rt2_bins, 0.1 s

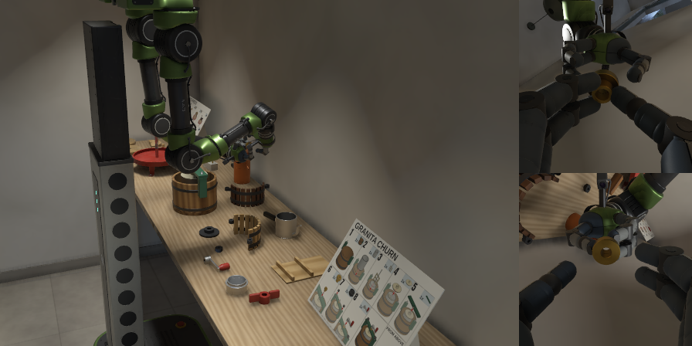R 447 17 1121, -1 88 -47, -50 40 77, 51, tips 0 -35 145, 12 33 146, -12 34 147. L 448 72 1090, 0 -87 50, 50 -43 -75, 7, tips 0 12 145, 12 -13 146, -12 -11 146. Base. Camera -386 -1893 1753, 39 86 -34, 91 -41 2

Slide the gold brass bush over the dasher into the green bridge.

0 128 133 125 128 128 128 152 128 128 128 128 128 128 128 128 128 128 128 128 128 128 128 255 128 128 128 128 128 128 128 128 128 128 128 128
